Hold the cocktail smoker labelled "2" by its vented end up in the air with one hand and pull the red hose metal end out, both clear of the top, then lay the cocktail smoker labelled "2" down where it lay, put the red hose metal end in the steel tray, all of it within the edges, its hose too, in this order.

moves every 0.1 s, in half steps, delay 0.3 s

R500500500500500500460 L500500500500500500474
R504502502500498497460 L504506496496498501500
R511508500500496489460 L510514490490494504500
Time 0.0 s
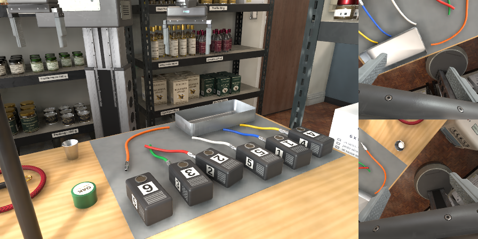C522 R408521429500600500401500514110e363429471 L506530451500600500401500514110e539430492

R520512501499494482460 L520526484481488509500
R525516501500494476460 L531534477477484513500
R531518501501492472465 L536540475473480514500
R532518503503490470500 L541542473471480513500
R528516501501490472500e461520484 L535538476474482510500e544622568
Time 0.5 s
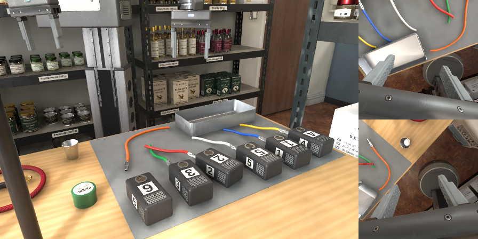C522 R411523429509600500401509511064e360431470 L508534448496600491400497509084e544435496

R521514502501494477500e471514489 L521532478481486509500e524584546
R517510501499496482500e479510492 L515524481484488506500
R515510502501494483500e481514491 L518522481486488505500
R520512501501494480500e478518491 L521530467486482505500
R525516501501492475500e476524489 L528544444487474507500
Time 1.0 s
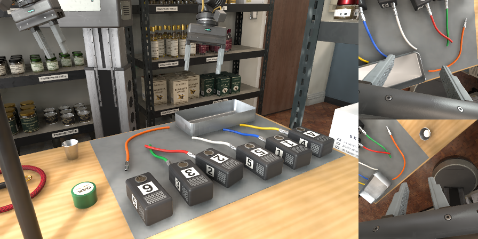C522 R419528430532595503405531504036e349436465 L517544441488594469401486495084e556461513

R531518501501490472500e476526489 L527550426491468505500e495636480
R533518500501490472500e479528489 L519548420500468500500e476666454
R530516500500492470500e485530489 L506544412507468496500e451656417
R528516501500492470500e488534490 L495542409514468495500e432616388
R527516502501490469500e490538490 L491538405519468494500e422568368
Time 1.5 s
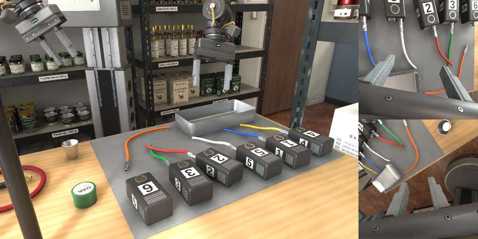C522 R426532430551586506414551498036e344442462 L523554427493591459405481474084e554482510

R530516503501490469500e495544488 L490538403520468492500e418526364
R530516503501490469500e499548490 L494538405520468492500e413498368
R528516504500490470500e500550492 L497538408519468491500e405482373
R525514504500492473500e502550493 L499532416516470494500e401474384
R520510504501494477500e503544494 L498522433513476493500
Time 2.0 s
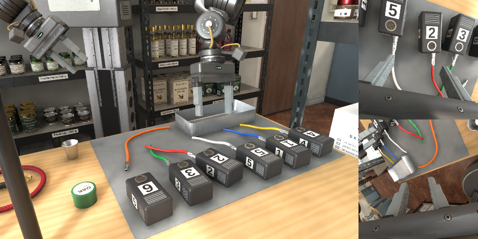C522 R433536430570570512430571492036e342452460 L522565404506596473415490448084e535498479

R513506502501496486500 L497512456509484495500
L498506480
hold
L503500503
hold
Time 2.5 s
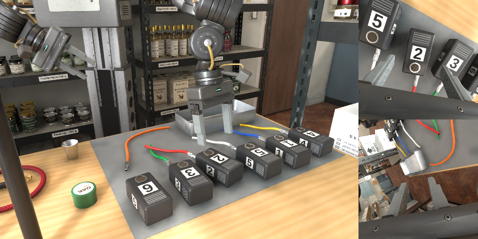C522 R437538431580558516443581489036e343460459 L521571389513598485425500433084e517494459

L501502499
R497500500501500499500 L509514486499500499500
L521526475497500497500
R500500500 L522532477497500497500
L516530482
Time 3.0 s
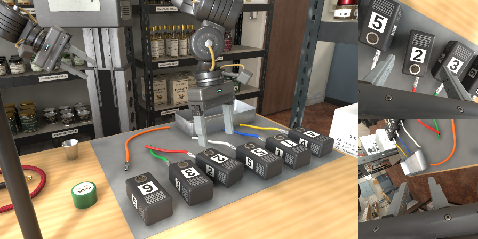C522 R438538431580558516443581489036e343461459 L522571389514598485426500433084e515494459

L513526485496500498500
L511524485
L512522481496502498500e451502477
L512522481497502497500e453502478
L509536489
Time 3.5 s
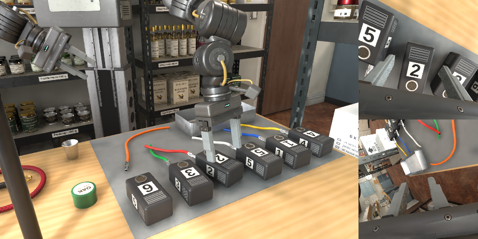C522 R438538431580558516443582489036e343461459 L526579383515597482426500433084e507495454

L507548493501500499500e498534510
L510546496e511544520
L512536495e506542519
L507522496500498500500
hold
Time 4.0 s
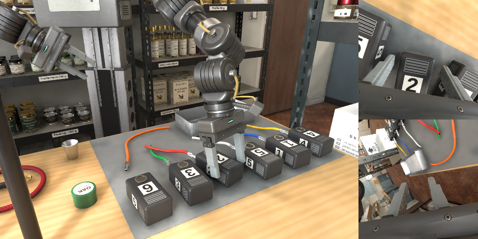C522 R438538431580558516443582489036e343461459 L529589380516597482425500434084e500500452

hold
L500498497499500499460
L501500499499500499460
L500500500500500500460
L500500500500500500460
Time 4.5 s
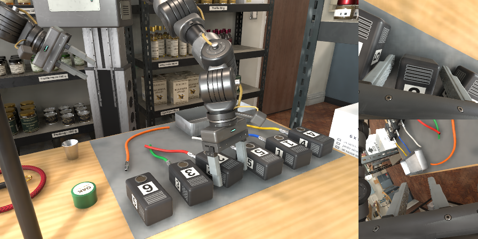C522 R438538431580558516443582489036e343461458 L530592380516597482425500433084e500503453

L499498499500500500460
L500498500500500500490
L500498500500500500490
L500486500499500501490e510502505
L499470499e519508512
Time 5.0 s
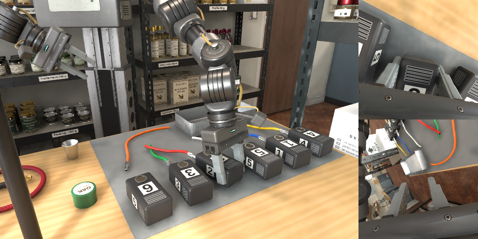C522 R438538431580558516443582489036e343461458 L530592380516597482425500433060e500503453

L497442500e535504520
L494420505501502501500
L474412513500506503500
L447418525498512507500
L442442526498514507500
